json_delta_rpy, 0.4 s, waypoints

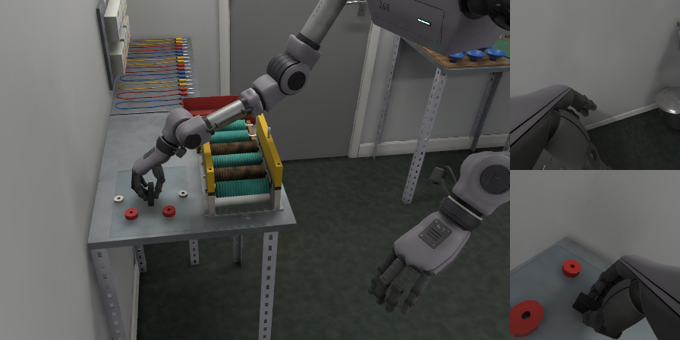R 607 -299 18, 5 18 -98, 96 -27 0, 12, tips 15 32 124, 22 60 125, 5 59 125, -12 59 121, -30 58 109. L 355 387 235, 0 0 -100, -100 0 0, 96, tips 15 12 123, 26 -105 124, 5 -106 125, -16 -106 122, -40 -102 103. Base. Camera 840 729 836, -39 -71 -58, -88 47 2

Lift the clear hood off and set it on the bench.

{"right": {"position": {"x": -0.1, "y": -0.1, "z": 0.2}, "rotation": {"roll": 0.5, "pitch": -0.5, "yaw": 0.3}, "grip": 0.25, "thumb": {"thumb_x": -0.1, "thumb_y": -7.3, "thumb_z": -0.1}, "index": {"index_x": 1.1, "index_y": 7.2, "index_z": 0.1}, "middle": {"middle_x": 0.0, "middle_y": 7.2, "middle_z": 0.0}, "ring": {"ring_x": -1.1, "ring_y": 7.9, "ring_z": 0.1}, "little": {"little_x": -1.3, "little_y": 8.6, "little_z": 0.0}}, "left": {"position": {"x": 0.5, "y": -0.3, "z": 0.1}}, "base": {"forward": -0.1, "left": -0.1, "turn_left": 0.0}}
